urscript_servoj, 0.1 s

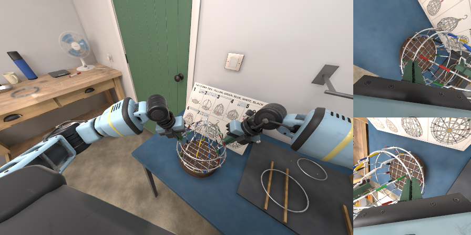R joints 107 33 -93 92 -86 61 -132, 549 -79 161, 12 41 -91, 18 -91 -38, 4. L joints 81 39 -61 111 67 -83 75, 506 123 161, 25 -32 -91, 17 -92 37, 3. Torso joints 457. Base. Head 18 40. Camera 163 26 583, 73 24 -64, 31 -95 0
servoj([1.8674, 0.5821, -1.6225, 1.6065, -1.4972, 1.0676, -2.3070]) # right
rq_move(247) # right
servoj([1.4153, 0.6840, -1.0603, 1.9321, 1.1705, -1.4443, 1.3143]) # left
rq_move(247) # left
set_torso([0.457])
set_base([0.000, 0.000, 0.0000])
set_head([0.3151, 0.6994])

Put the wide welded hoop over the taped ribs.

servoj([1.8608, 0.5829, -1.6254, 1.6075, -1.5026, 1.0624, -2.3087]) # right
rq_move(255) # right
servoj([1.4066, 0.6841, -1.0626, 1.9301, 1.1584, -1.4357, 1.3218]) # left
rq_move(255) # left
set_head([0.3165, 0.6994])
